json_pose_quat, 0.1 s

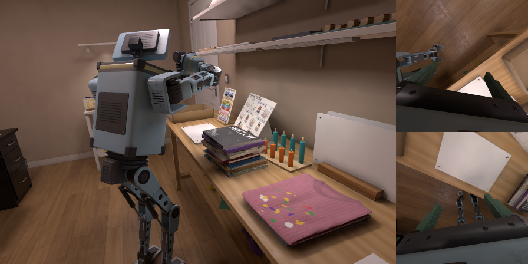R 430 -9 344, 1 -1 -100, 0 -100 1, 100. L 363 296 296, 2 2 -100, 100 -2 2, 110. Base. Camera -791 -989 535, 77 56 -31, 56 -82 -7
{"right": {"position": [0.430, -0.009, 0.344], "rotation": [0.005, 1.000, 0.001, 0.003], "gripper": 0.100}, "left": {"position": [0.363, 0.296, 0.296], "rotation": [0.002, 0.714, 0.700, 0.014], "gripper": 0.110}, "base": [0.000, 0.000, 0.000]}

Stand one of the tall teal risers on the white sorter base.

{"right": {"position": [0.424, -0.043, 0.339], "rotation": [0.004, 1.000, -0.003, 0.013], "gripper": 0.060}, "left": {"position": [0.363, 0.295, 0.296]}}
